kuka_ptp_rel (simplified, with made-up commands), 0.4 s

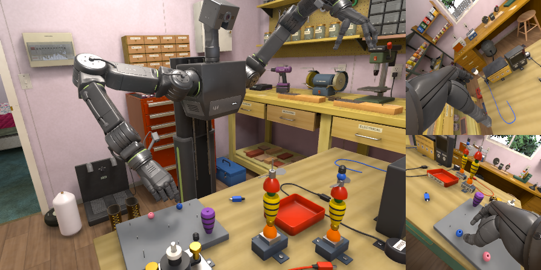R joints 42 113 -75 113 135 -21 -23, 358 -460 67, 1 34 -94, 100 -4 0, 13, tips 13 21 105, 13 57 105, 5 36 62, -8 34 55, -18 33 50. L joints 149 27 -125 84 113 -69 47, 553 133 425, 0 0 -100, -100 0 0, 81, tips 13 10 103, 18 -89 104, 3 -90 105, -11 -90 102, -24 -88 86. Torso joints 698. Base. Camera 852 -763 419, -72 62 -31, 66 75 -5

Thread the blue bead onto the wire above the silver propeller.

R: PTP_REL {A1 -0.26, A2 -0.07, A3 -0.12, A4 0.36, A5 -0.23, A6 0.58, A7 0.17}
R: SET_thumb({thumb_x 0.1, thumb_y -1.0, thumb_z 0.0})
R: SET_index({index_x 0.1, index_y 1.1, index_z 0.0})
